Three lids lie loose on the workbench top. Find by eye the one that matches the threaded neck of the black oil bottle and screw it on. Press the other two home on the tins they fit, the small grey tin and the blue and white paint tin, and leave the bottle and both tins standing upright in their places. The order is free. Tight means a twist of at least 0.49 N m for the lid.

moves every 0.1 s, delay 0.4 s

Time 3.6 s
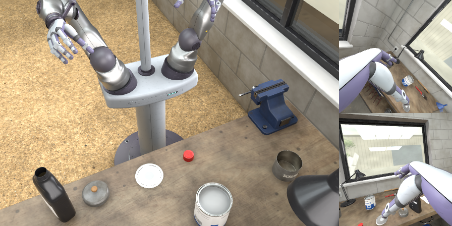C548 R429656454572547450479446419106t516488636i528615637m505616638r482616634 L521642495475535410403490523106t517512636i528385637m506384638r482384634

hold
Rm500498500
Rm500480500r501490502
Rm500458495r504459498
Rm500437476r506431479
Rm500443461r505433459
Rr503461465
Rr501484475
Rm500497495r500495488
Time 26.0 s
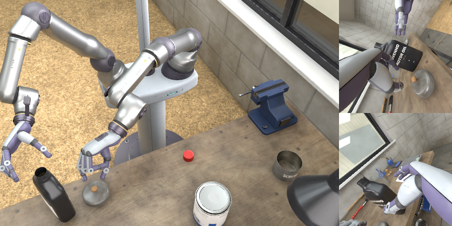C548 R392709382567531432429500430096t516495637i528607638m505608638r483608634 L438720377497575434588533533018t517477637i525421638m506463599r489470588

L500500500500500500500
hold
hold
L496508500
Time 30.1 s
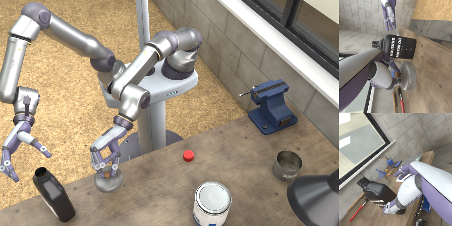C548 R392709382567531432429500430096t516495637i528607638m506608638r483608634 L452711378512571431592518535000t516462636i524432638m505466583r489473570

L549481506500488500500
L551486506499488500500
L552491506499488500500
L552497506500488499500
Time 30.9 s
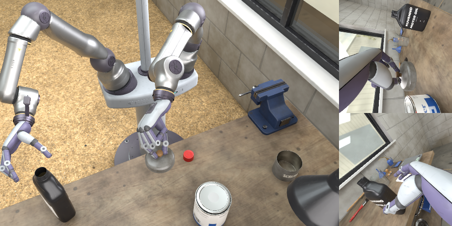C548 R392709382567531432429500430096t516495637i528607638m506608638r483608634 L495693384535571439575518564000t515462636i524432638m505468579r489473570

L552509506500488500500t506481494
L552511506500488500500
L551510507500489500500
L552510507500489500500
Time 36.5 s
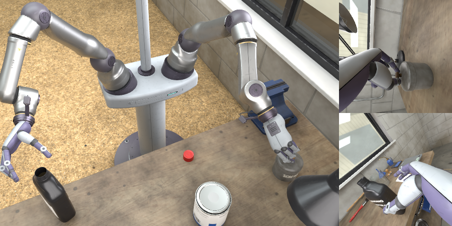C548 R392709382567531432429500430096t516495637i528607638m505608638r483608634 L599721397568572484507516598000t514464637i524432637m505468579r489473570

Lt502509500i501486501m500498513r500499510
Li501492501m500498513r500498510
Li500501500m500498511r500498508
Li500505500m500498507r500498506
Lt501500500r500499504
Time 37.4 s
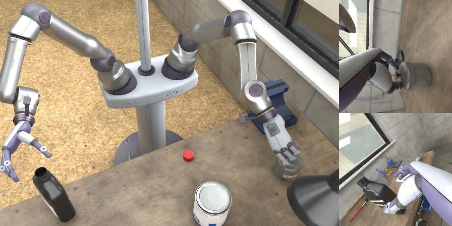C548 R392709382567531432429500430096t516495637i528607638m506608638r483608634 L599721397568572484507515599016t516475637i525421638m505465596r489470586

L499480503t500500501i500499500m500500501r500500501
L498479506t499502500i500497500r500499501
L497482506
L497487505t500501500
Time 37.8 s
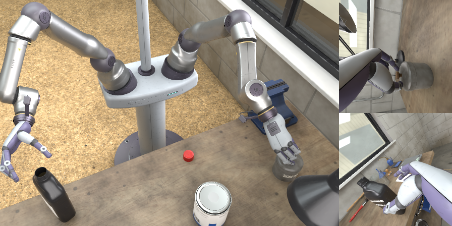C548 R392709382567531432429500430096t516495637i528607638m505608638r483608634 L599718397568572484507515599011t517473636i525426638m505464597r489470587

L499492503
L500498502
hold
L500500500
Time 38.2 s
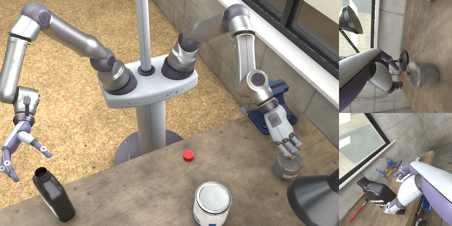C548 R392709382567531432429500430096t516495637i528607638m506608638r483608634 L598711399568572484507515599014t516474637i525423638m506464599r489469588

hold
hold
Lt500501501i500498501m500499501
Lt500509501i501489502m500492511
Lt500522501i502480502m500477525
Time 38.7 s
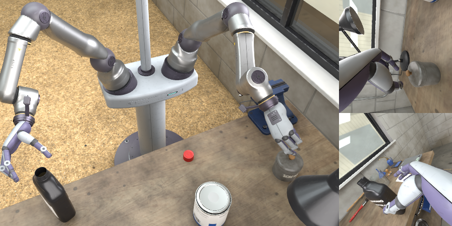C548 R392709382567531432429500430096t516495637i528607638m505608638r483608634 L598710400568572484507515599015t517475637i525423638m505464599r489469588

Lt500531499i503470499m500450535
Lt500528497i503473497m500432526
hold
Lm500470501
hold
Lt500501500
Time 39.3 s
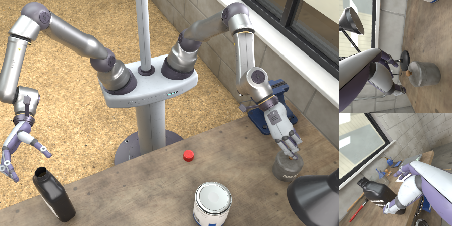C548 R392709382567531432429500430096t516495637i528607638m506608638r483608634 L598710400568572484507515599058t516495638i527402640m505439626r489469588

hold
hold
hold
L488502501500496502500t500496501i500503501m500502500
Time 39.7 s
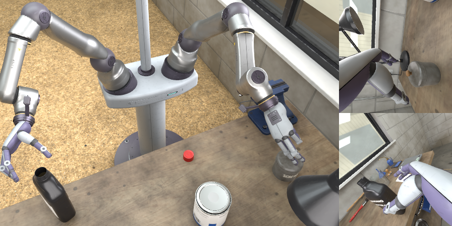C548 R392709382567531432429500430096t516495637i528607638m506608638r483608634 L598710400568572484507515599106t516512635i528385637m505385638r489469588

L475505503500492504500t500488501i499509501m500507500
L462507504500489505500t500484501i499514500m500513500
L456509505499487507500t500487500i499511500m500513500
L451509504499486507500t500488500i499510500m500512500
L452510505500485507500t500493500i499512500m500512500
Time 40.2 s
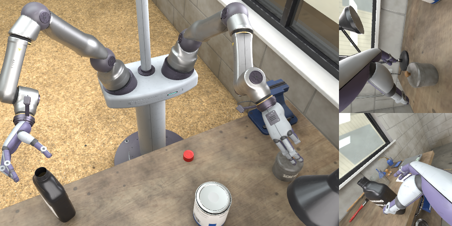C548 R392709382567531432429500430096t516495637i528607638m506608638r483608634 L593711401566574488501515599103t516507636i528389638m506387638r489469588

L453510505500485507500t500493500i499511500m500511500
L452509505500486507500t500494500i500500499m500501500
L453509505500486507500t501479498i500505500m500507499r500501497
L453510506500486507500t501500500i500501500m500501500r500501500
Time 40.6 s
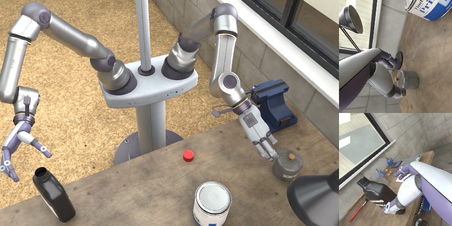C548 R392709382567531432429500430096t516495637i528607638m506608638r483608634 L575715403561579498482516597074t516492637i527402638m506402638r489469588

L453510506500486507500t501489499i499510500m500510499r500501498
L453510506500485507500t500508501i500501500m500500501r500500502
L453510505500485507500i500499500
L454510505499486507500
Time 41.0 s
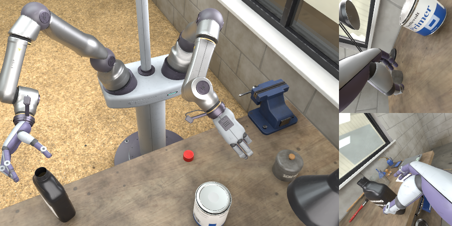C548 R392709382567531432429500430096t516495637i528607638m505608638r483608634 L554719406551586510460513591051t517478636i526410638m506410637r489470587

L454510506499486507500
L457509506500487507500
L465507504500490506500
L476505503500492504500
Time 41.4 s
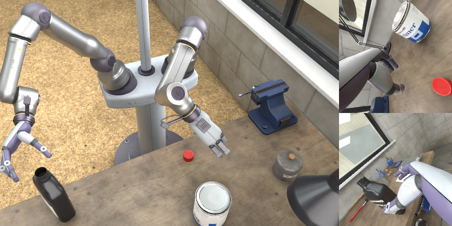C548 R392709382567531432429500430096t516495637i528607638m505608638r483608634 L531724409536591520438507578056t517484637i526412638m506412638r489470588

L489503502
hold
hold
hold
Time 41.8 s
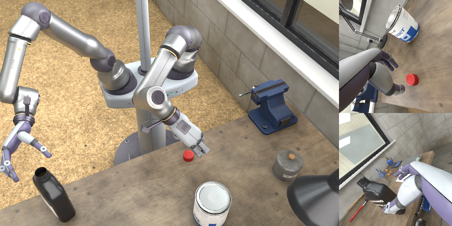C548 R392709382567531432429500430096t516495637i528607638m505608638r483608634 L515728411524594524426502567057t517485637i526411638m506411638r489470588

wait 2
R507504494 L499507500
R514508487 L498514500
R519510482 L499517500
R520509481 L499515500
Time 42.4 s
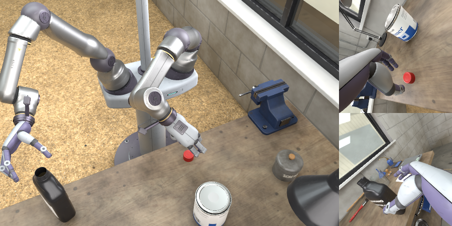C548 R392709382567531432429500430096t516495637i528607638m505608638r483608634 L515728412524594525425501567057t517485637i526411638m505411638r489470588

R519509481 L499513500
R517508483t500502500i500499500m500498500r500496500 L500510500
R514507486t500507500i499493500m500495500r501494500 L500509500
R512506488t500504500i499491500r501494500 L500510500
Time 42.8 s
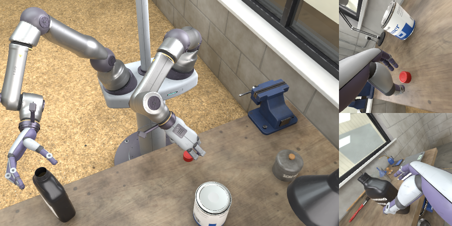C548 R398712376567531432429500430096t516495637i528607638m506608638r483608634 L514733412524594525425501567057t517485637i526411638m506411638r489470588

R510505490t500503500i500497500m500495500r501494500 L500509500
R508504492t500503500i500498500m500495500 L501507500
Ri500498500 L500504500
hold
